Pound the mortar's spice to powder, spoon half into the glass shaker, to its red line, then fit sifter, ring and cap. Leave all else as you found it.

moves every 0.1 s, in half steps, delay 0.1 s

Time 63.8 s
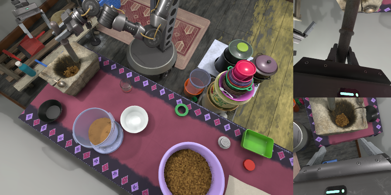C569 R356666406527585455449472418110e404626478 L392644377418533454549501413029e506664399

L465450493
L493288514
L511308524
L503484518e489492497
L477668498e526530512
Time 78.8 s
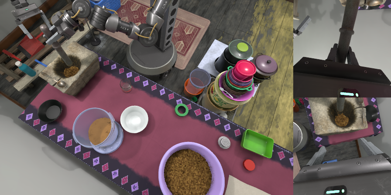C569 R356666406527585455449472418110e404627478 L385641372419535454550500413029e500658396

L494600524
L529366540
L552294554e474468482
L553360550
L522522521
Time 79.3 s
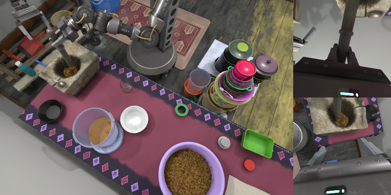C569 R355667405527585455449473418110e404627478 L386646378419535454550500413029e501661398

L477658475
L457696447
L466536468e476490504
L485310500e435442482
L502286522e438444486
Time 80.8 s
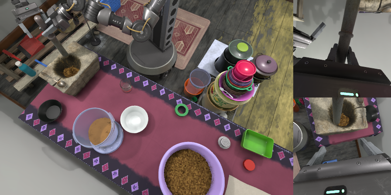C569 R355666407527585454449472418110e404627478 L375645385418533454549501413029e493656399

L503382464e473460478
L488274507e439434481
L499372521
L511586503
L515710469
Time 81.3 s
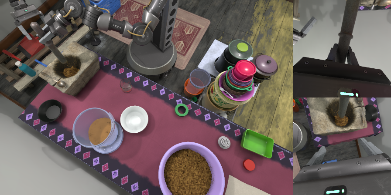C569 R354667405527585455449473418110e404628477 L376642375419536454549500413029e494654396

L492604463e503512510
L451374488e428434492
L429282521e398404492
L447378535
L511582520
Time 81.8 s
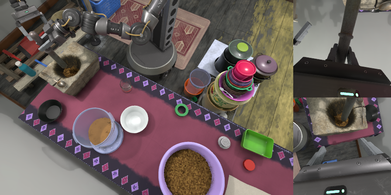C569 R354668404527585455449473418110e404627477 L369645371419535454550500413029e489650397

L568698490
L574590474e563546489
L532366479e494462469
L495278497e452430469
L496382509
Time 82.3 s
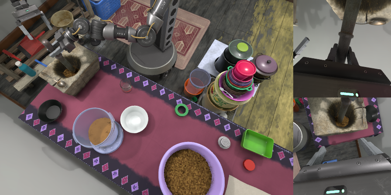C569 R355667404527586456449473418110e404627477 L376656369419536454550500413029e497656396

L518596506
L536716486
L523608463e528524503
L483364453e453432473
L461284455e420396465
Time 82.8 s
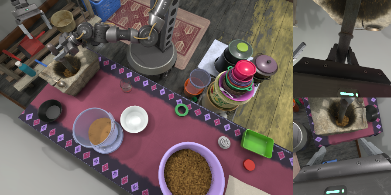C569 R355667405527585455449473418110e404627478 L378668368418534454550501413029e501660397

L467384476
L504592514
L540704541
L551592542e545554515
L530360521e490470478
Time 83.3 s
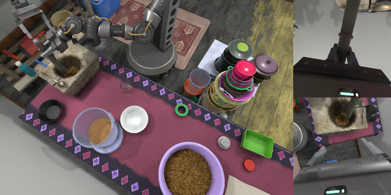C569 R355667406527585455449473418110e404627478 L374662364419535454549500413029e497656396

L513280501e460434465
L510386506
L516602514
L525722516
L536612496e543536507
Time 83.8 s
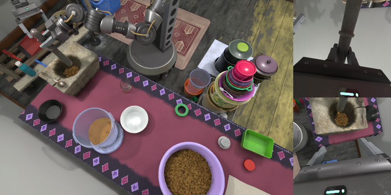C569 R355666406527585455449472418110e404627478 L378647367418534454549501413029e498654394

L534366466e495458464
L534290443e476428448
L529372453
L507566494
L478698541
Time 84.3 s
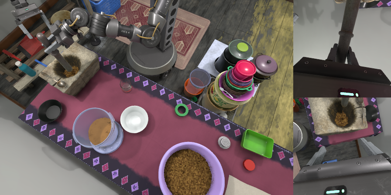C569 R355666406527585455449473418110e404626478 L385642360419536454549500413029e502653390

L478634564
L495400545
L514286515e453440471
L519334507
L510536516
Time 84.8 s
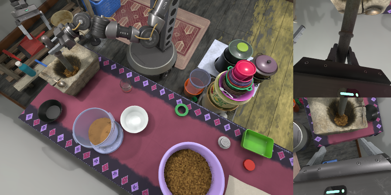C569 R354667405527585455449473418110e404627478 L382646367419535454550500413029e500656393

L491696529
L485662531
L491438521
L496282507e438434477
L505318509
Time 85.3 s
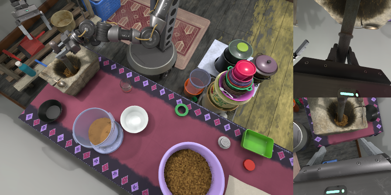C569 R354667405527585455449473418110e404627478 L380662371419536453550500413029e503660397

L509442510
L502492501
hold
L513492501
L557492503
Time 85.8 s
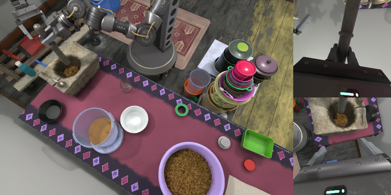C569 R355667405527585455449473418110e404627478 L380641371419535454550500413029e497654394

L593512498
L554596494
L479684499
L441660505
L462460512
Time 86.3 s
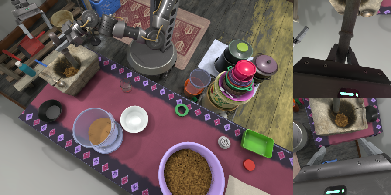C569 R356666405526585455449473418110e404627478 L388657370418534454549501413029e508662395

L494294516e435440480
L516300521e449446480
L511466518
L482660511
L469714506
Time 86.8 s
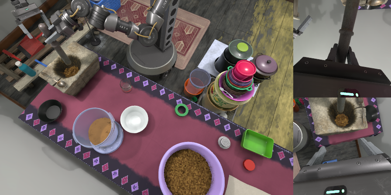C569 R356666406527585455449472418110e404627478 L384642373419535454549500413029e499657395

L494554524
L526330549e470470487
L544300565e469466485
L542398555
L507576511
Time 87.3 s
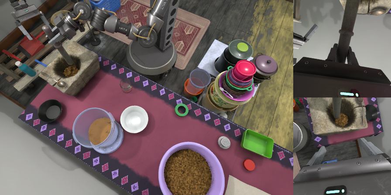C569 R355667405527585455449473418110e404627477 L384643379419535454550500413029e499658396

L471696454
L467650438
L482424472e462464489
L495288512e437438480
L502322524e447452489
